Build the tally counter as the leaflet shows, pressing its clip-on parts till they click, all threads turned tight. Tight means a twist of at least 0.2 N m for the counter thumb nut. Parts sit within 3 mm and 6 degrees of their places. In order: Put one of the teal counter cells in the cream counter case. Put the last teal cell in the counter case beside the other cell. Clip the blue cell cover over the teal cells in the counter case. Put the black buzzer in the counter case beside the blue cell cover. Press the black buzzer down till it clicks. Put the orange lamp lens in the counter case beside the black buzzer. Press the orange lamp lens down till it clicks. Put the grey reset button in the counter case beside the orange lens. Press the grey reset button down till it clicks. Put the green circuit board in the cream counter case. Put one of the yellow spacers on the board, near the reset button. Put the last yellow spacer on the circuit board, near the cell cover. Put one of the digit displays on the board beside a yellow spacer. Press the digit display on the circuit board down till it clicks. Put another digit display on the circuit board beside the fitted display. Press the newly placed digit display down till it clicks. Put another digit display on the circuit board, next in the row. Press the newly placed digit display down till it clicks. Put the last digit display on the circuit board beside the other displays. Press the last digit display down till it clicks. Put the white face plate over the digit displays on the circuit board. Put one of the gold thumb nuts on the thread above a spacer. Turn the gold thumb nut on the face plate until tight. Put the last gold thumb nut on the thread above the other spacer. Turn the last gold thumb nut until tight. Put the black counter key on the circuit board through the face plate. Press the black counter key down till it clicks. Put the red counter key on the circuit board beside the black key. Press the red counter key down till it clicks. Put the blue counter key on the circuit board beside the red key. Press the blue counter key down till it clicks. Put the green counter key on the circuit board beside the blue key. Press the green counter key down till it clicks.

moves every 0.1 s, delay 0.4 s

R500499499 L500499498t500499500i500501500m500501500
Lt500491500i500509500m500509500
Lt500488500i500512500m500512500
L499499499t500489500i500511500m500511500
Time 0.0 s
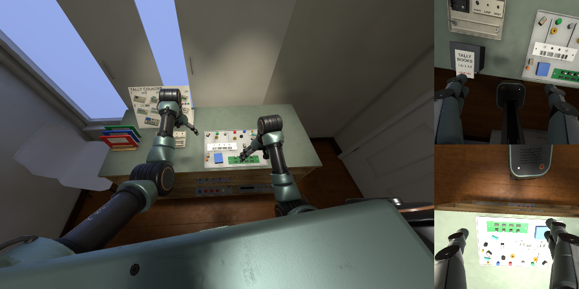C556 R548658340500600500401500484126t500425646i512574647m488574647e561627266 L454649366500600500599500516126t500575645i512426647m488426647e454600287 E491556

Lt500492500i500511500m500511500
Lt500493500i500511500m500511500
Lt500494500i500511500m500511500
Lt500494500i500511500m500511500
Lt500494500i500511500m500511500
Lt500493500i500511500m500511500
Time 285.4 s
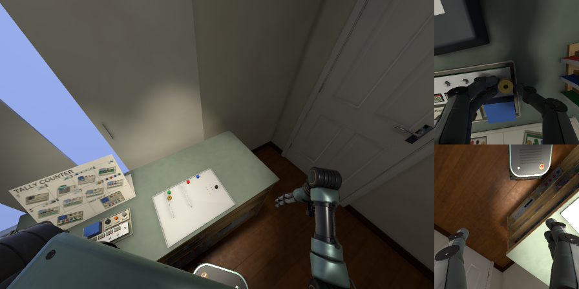C546 R586662312500600500403500523126t500425646i512574647m488574647e571630239 L339706280500600500413500451030t500524646i512477647m488477647e370585242 E514546

L502499499500441500500
L502498499500441500500
L502498499500441500500
L501498499500441500500
L501499499500441500500
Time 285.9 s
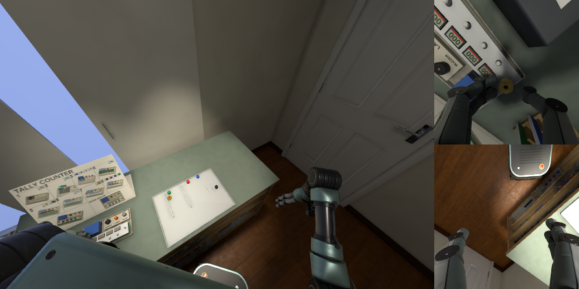C546 R586662312500600500403500523126t500425646i512574647m488574647e570630239 L339706280500600500498500400030t500524646i512477647m488477647e370585242 E514546

L501499500500441500500
L501499500500439500500
L501499500500438500500
L501499500500438500500
L500499500500438501500
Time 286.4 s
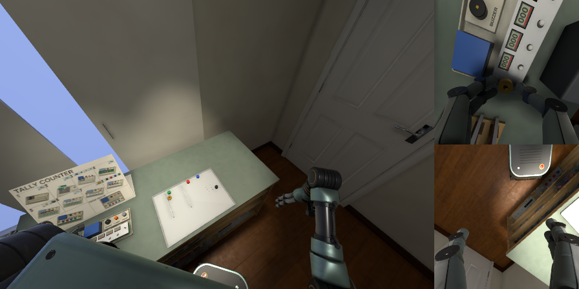C546 R586662312500600500403500523126t500425646i512574647m488574647e570630239 L340706280500600500585500447030t500524646i512477647m488477647e370585242 E514546

L500499500500439501500
L500499500500439500500
L500498499500439500500
L500498499500437500500
L500499499500439501500
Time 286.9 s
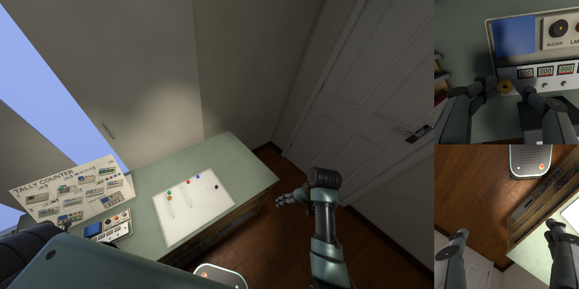C546 R586662312500600500403500523126t500425646i512574647m488574647e570630239 L339706281500600500586500551030t500524646i512477647m488477647e370585242 E514546

L500499499500449501500t500495500i500505500m500505500
L500499499500470500500
L500499499501488500500t500495500i500505500m500505500
Lt500495500i500505500m500505500
L501500499500499500500t500495500i500505500m500505500
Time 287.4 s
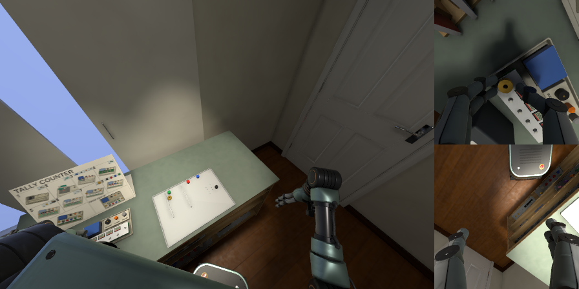C546 R586662312500600500403500523126t500425646i512574647m488574647e570630239 L339706281500600500496500600030t500524646i512477647m488477647e370585242 E514546

Lt500500499i500501500m500505500
Lt500495498i500504498m500503498
Lt500490496i500508497m500507497
L500499499t500486495i500511496m500509496
hold
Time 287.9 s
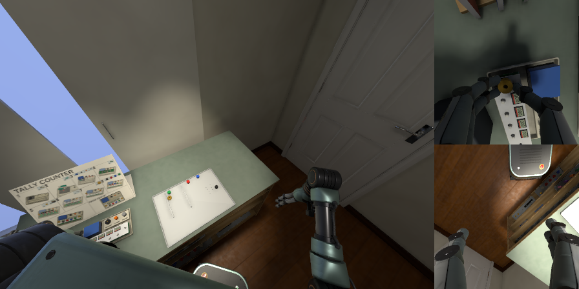C546 R586662312500600500403500523126t500425646i512574647m488574647e570630239 L339706281500600500478500598018t500518646i512482647m488483647e370586242 E514546

Lm500510497
L501499499500513500500
L501499499500535500500
L501499499500552500500
L501499499500558500500t500490496i500509497m500507497
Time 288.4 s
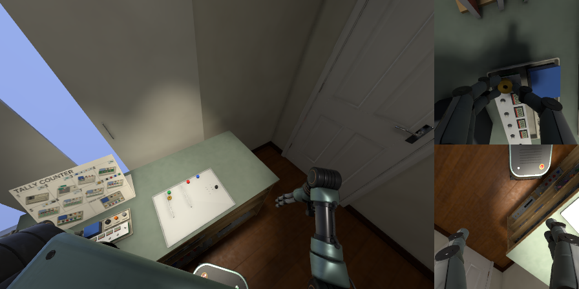C546 R586662312500600500403500523126t500425646i512574647m488574647e570630238 L339706281500600500478500598016t500517645i512483646m488484646e371586242 E514546

L501499499501559500500t500491497i500508498m500505498
L501499499501560500500
L501499499500560500500i500509497m500507498
L501499499500559500500t500489496i500510497
L501499499500560500500t500487495i500511496m500509497
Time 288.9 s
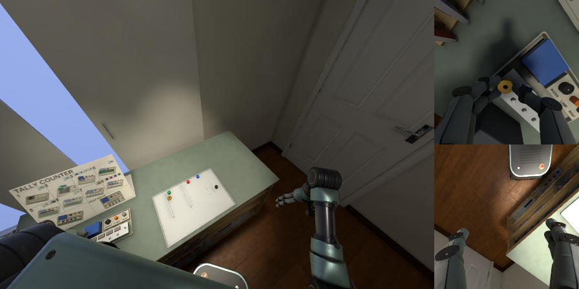C546 R586662312500600500403500523126t500425646i512574647m488574647e570630239 L339706281500600499549500587016t500517645i512483647m488484646e370586242 E514546

L501499499501561500500
L500499499501559500500
L500499499500560500500
L500499499500561500500
L500499499500561500500
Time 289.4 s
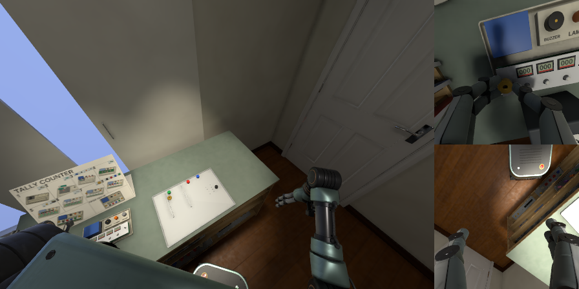C546 R586662312500600500403500523126t500425646i512574647m488574647e570630239 L340706281500600499600500500016t500517645i512483647m488484646e370585242 E514546

L500499499500559500500
L500499499500560500500
L500499500500561500500t500489496i500510497m500507498
L501499500500559500500t500491497i500507498m500505498
L501499500500560500500t500490496i500508497m500506498
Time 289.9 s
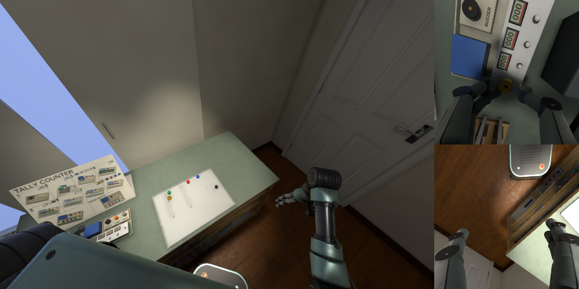C546 R586662312500600500403500523126t500425646i512574647m488574647e570630239 L339706280500600500550500413016t500517645i512483646m488485646e370585242 E514546

L500499500500560500500t500488495i500509496m500507497
L501499500500560500500t500487495i500510496m500508497
L501499500500559500500
L501499500500561500500t500491497i500507498m500505499
L501499500500560500500t500489496i500509498m500506498
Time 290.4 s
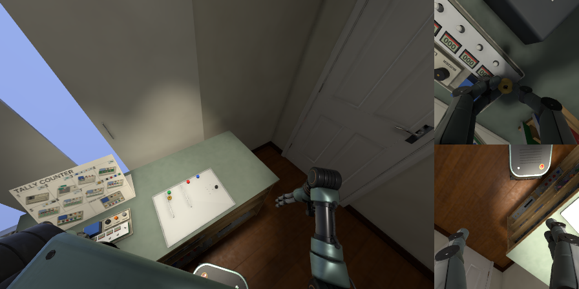C546 R586662312500600500403500523126t500425646i512574647m488574647e571630239 L339706280500600500448500415016t500517646i512483646m488485646e371586242 E514546

L501499500500560500500t500488495i500510497m500507497
L501499500500560500500t500487495m500508497
L501499500500560500500i500511496
L501499499500553500500
L501499499500532500500
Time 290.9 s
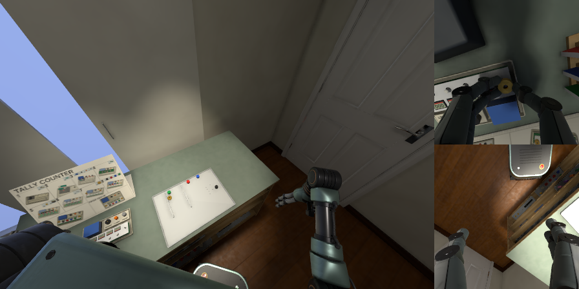C546 R586662312500600500403500523126t500425646i512574647m488574647e571630239 L339706281500600500400500503016t500517645i512483647m488485646e371586242 E514546

L501499499500512500500
hold
hold
hold
hold
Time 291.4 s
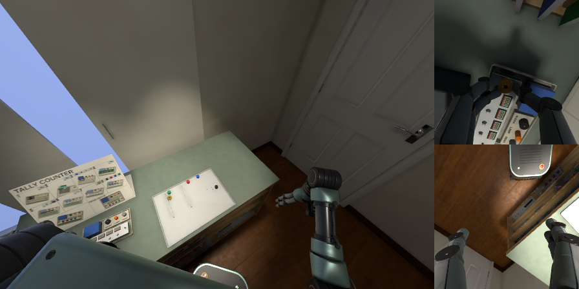C546 R586662312500600500403500523126t500425646i512574647m488574647e570630239 L339706281500600500433500574016t500517645i512483647m488485646e371586242 E514546

hold
L502499499
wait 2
Lt500492497i500507498m500505498
L502498498500499500500t500498500i500502500m500501500
L501498498500497500500t500501500i500499500m500499500
L501498498500491500500t500502500i500497500m500497500
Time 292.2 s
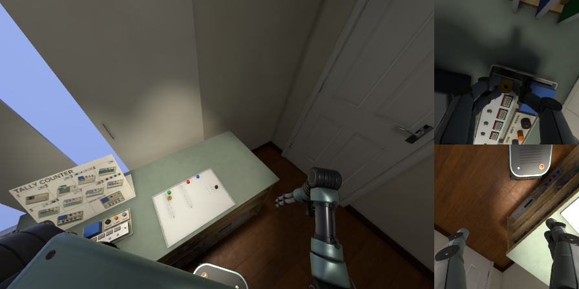C546 R586662312500600500403500523126t500425646i512574647m488574647e571630239 L339706281500600500433500575016t500517645i512483646m488485646e371586242 E514546

L501498498500472500500t500503500i500496500m500496500
L500498498500452500500t500505500i500495500m500494500
L500498498500441500500t500504499
L500499498500438500500
L501499498500438501500
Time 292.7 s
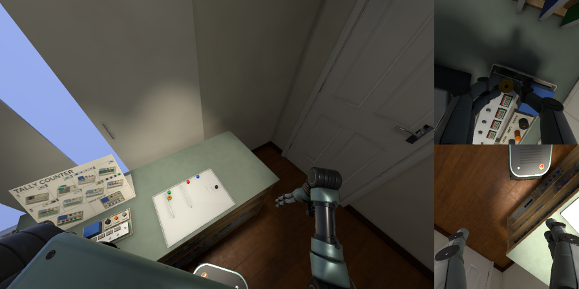C546 R586662312500600500403500523126t500425646i512574647m488574647e571630238 L339706281500600500421500562022t500521646i512480647m488482646e370586242 E514546

L501499498500440501500m500499500
L501498498500440500500
L501498499501440500500
L501499499500441500500
L502499499500441500500
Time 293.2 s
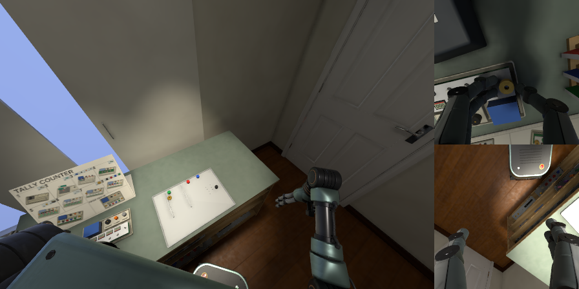C546 R586662312500600500403500523126t500425646i512574647m488574647e571630239 L339706280500600499408500462030t500525645i512477647m488477646e370585242 E514546

L502499499500442500500
L502498499500442501500
L502499499500440500500
L501499499500441500500
L501499499500442500500
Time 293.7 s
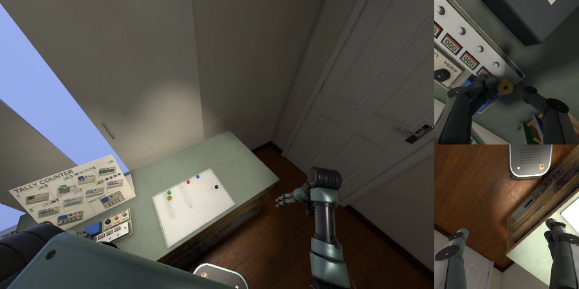C546 R586662312500600500403500523126t500425646i512574647m488574647e570630239 L340706280500600500486500401031t500525645i512477647m488477646e370585241 E514546

L501499500500442501500
L501499500501440501500
L501499500501440500500
L501498500500439500500
L501498500500438500500
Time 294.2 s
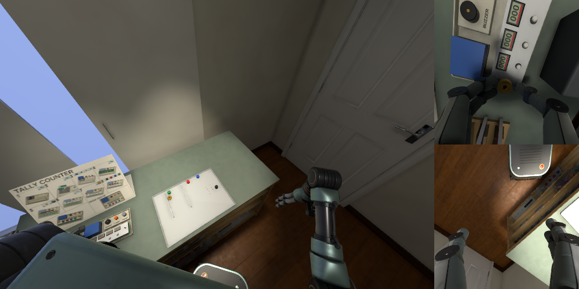C546 R586662312500600500403500523126t500425646i512574647m488574647e570630239 L340706280500600499579500439031t500525645i512477647m488477646e370585242 E514546

L501499500500438500500
L500499499500439500500
L500499499500438500500
L500498500500438501500
L500499500500438500500
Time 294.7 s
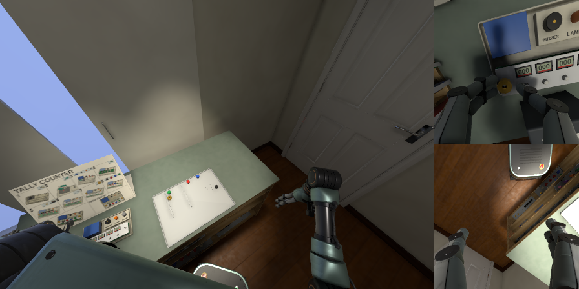C546 R586662312500600500403500523126t500425646i512574647m488574647e570630239 L340706281500600500592500540031t500525645i512477647m488477646e370585242 E514546

L499499499500437500500
L500499499500449500500t500496500i500506500m500505500
L500499499500470501500
L500500499500488501500t500496500i500506500m500505500
Lt500496500i500506499m500505500
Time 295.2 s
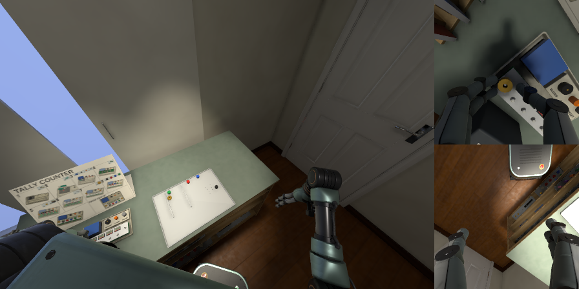C546 R586662312500600500403500523126t500425646i512574647m488574647e570630239 L339706281500600500506500600031t500525645i512477647m488477646e370586242 E514546

Lt500496500i500506499m500505500
Lt500496501i500501500m500505500
Lt500498499i500503499m500502499
L501499499t500493497i500507498m500505498
Lt500492496i500508497m500506497
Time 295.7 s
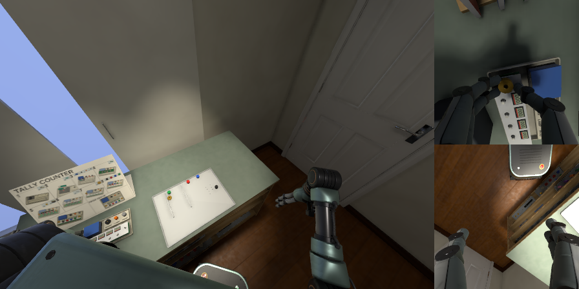C546 R586662312500600500403500523126t500425646i512574647m488574647e570630239 L339706281500600500478500598019t500519645i512483647m488483647e371586242 E514546

L501499499500513500500
L502499499500537500500t500492497i500509497m500507498
L502499499500555500500
L502498499500560499500
L502498499500559499500t500490497i500509497m500507498
L502499499501560500500i500510497
L502499499501561500500t500488496i500512496m500509497
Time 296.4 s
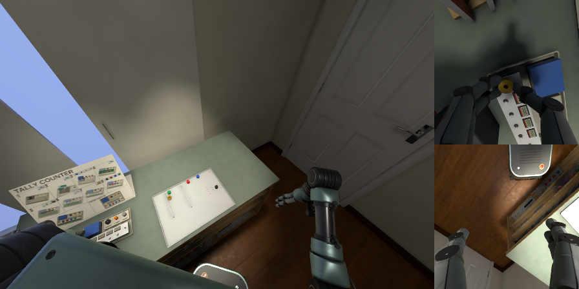C546 R586662312500600500403500523126t500425646i512574647m488574647e571630239 L340707281500600499511501599017t500518645i512484647m488485646e371586242 E514546

L502499499500560500500
L502499499500560500500
L502499499500560500500
L502499499500561499500
L502499500500560499500
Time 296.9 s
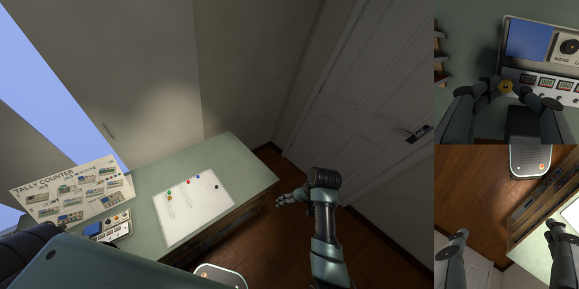C546 R586662312500600500403500523126t500425646i512574647m488574647e571630239 L340707281500600500592500539016t500517645i512484647m488485647e371586242 E514546

L502499500500559500500
L502499500500559500500
L502499500500561500500
L502499500500559499500
L503499500500560499500
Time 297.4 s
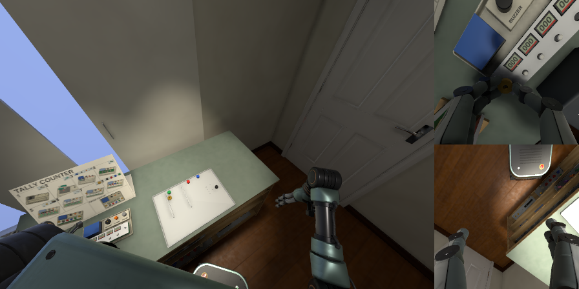C546 R586662312500600500403500523126t500425646i512574647m488574647e571630239 L340707280500600500579500439015t500517645i512484647m488484647e371586241 E514546

L503499500500559499500
L503499499500559500500
L503499499500559500500
L503499499500559500500
L503499499500559499500i500509497
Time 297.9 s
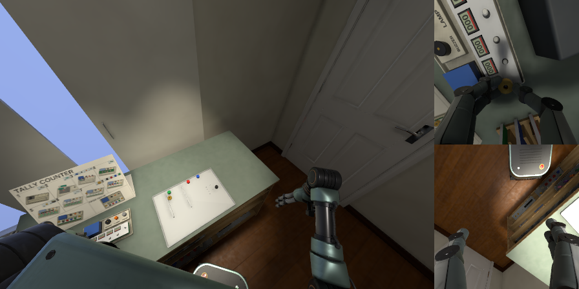C546 R586662312500600500403500523126t500425646i512574647m488574647e571630239 L339707280500600500485500401015t500518645i512485647m488485647e371586242 E514546

L502499499500559499500
L502499499500561500500
L502499499500560500500
L502499499500560500500
L502499499500559500500
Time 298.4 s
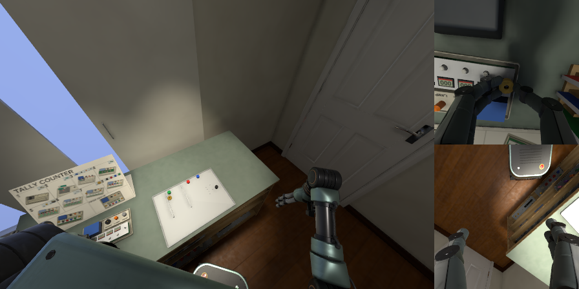C546 R586662312500600500403500523126t500425646i512574647m488574647e571630238 L339707281500600500407500464016t500519645i512486646m488486646e371586242 E514546

L502499499500550500500
L502499499500529500500
L502499499500510500500
hold
hold
